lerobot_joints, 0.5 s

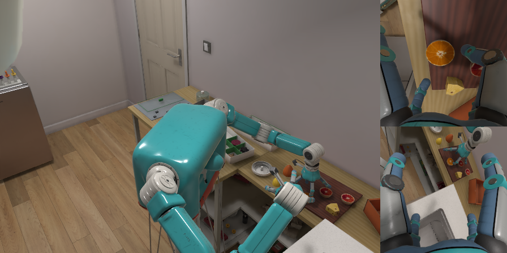R joints 59 44 -22 106 105 -85 67, 426 -96 410, -5 77 -64, 100 3 -4, 126, tips 0 -73 123, 72 0 123, 0 72 123, -72 0 123. L joints 38 39 -30 89 48 -100 -40, 499 313 98, 7 4 -100, -30 95 1, 70, tips 0 42 123, 96 0 109, 0 -41 123, -93 0 112. Torso joints 524. Base. Camera 443 -915 1172, -34 77 -54, 92 39 -3
{"right_j1.pos": 58.6, "right_j2.pos": 43.8, "right_j3.pos": -22.2, "right_j4.pos": 106.2, "right_j5.pos": 104.6, "right_j6.pos": -84.6, "right_j7.pos": 67.2, "right_grip.pos": 100, "right_thumb_x.pos": 0.0, "right_thumb_y.pos": -72.6, "right_thumb_z.pos": 123.2, "right_index_x.pos": 72.4, "right_index_y.pos": 0.0, "right_index_z.pos": 123.3, "right_middle_x.pos": 0.0, "right_middle_y.pos": 72.4, "right_middle_z.pos": 123.3, "right_ring_x.pos": -72.4, "right_ring_y.pos": 0.0, "right_ring_z.pos": 123.3, "left_j1.pos": 37.8, "left_j2.pos": 39.1, "left_j3.pos": -29.8, "left_j4.pos": 88.8, "left_j5.pos": 48.3, "left_j6.pos": -100.3, "left_j7.pos": -39.8, "left_grip.pos": 55, "left_thumb_x.pos": 0.0, "left_thumb_y.pos": 41.6, "left_thumb_z.pos": 123.5, "left_index_x.pos": 96.0, "left_index_y.pos": 0.0, "left_index_z.pos": 108.8, "left_middle_x.pos": 0.0, "left_middle_y.pos": -41.4, "left_middle_z.pos": 123.4, "left_ring_x.pos": -92.6, "left_ring_y.pos": 0.0, "left_ring_z.pos": 111.7, "t1.pos": 524.3, "forward.pos": 0.0, "left.pos": 0.0, "turn_left.pos": 0.0}

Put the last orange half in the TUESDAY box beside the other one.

{"right_j1.pos": 58.6, "right_j2.pos": 43.8, "right_j3.pos": -22.2, "right_j4.pos": 106.2, "right_j5.pos": 104.6, "right_j6.pos": -84.6, "right_j7.pos": 67.2, "right_grip.pos": 100, "right_thumb_x.pos": 0.0, "right_thumb_y.pos": -72.5, "right_thumb_z.pos": 123.2, "right_index_x.pos": 72.3, "right_index_y.pos": 0.0, "right_index_z.pos": 123.3, "right_middle_x.pos": 0.0, "right_middle_y.pos": 72.3, "right_middle_z.pos": 123.3, "right_ring_x.pos": -72.3, "right_ring_y.pos": 0.0, "right_ring_z.pos": 123.3, "left_j1.pos": 41.1, "left_j2.pos": 34.1, "left_j3.pos": -32.5, "left_j4.pos": 73.4, "left_j5.pos": 50.4, "left_j6.pos": -99.1, "left_j7.pos": -45.3, "left_grip.pos": 56, "left_thumb_x.pos": 0.0, "left_thumb_y.pos": 41.9, "left_thumb_z.pos": 123.5, "left_index_x.pos": 95.7, "left_index_y.pos": 0.0, "left_index_z.pos": 108.4, "left_middle_x.pos": 0.0, "left_middle_y.pos": -42.1, "left_middle_z.pos": 123.4, "left_ring_x.pos": -96.1, "left_ring_y.pos": 0.0, "left_ring_z.pos": 108.3, "t1.pos": 524.3, "forward.pos": 0.0, "left.pos": 0.0, "turn_left.pos": 0.0}
